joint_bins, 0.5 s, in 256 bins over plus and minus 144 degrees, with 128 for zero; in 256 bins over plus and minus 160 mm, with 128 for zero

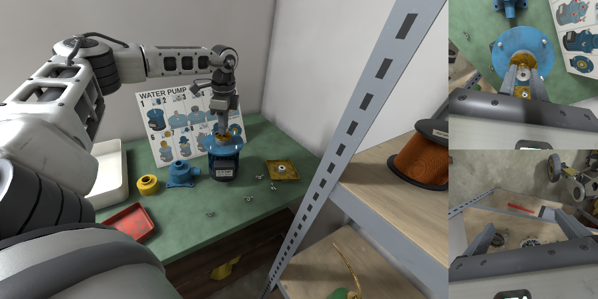R joints 46 135 -120 133 67 -25 3, 14 -456 47, 0 0 -100, 0 100 0, 110. L joints 106 57 -110 81 -80 86 136, 496 373 204, 0 0 -100, 91 41 0, 24. Torso joints 435. Base. Head 39 39. Camera 107 54 519, 60 49 -63, 63 -78 0

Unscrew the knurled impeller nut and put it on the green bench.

128 128 128 128 128 128 128 255 128 128 128 128 128 128 151 1 128 128 128 128 128 128
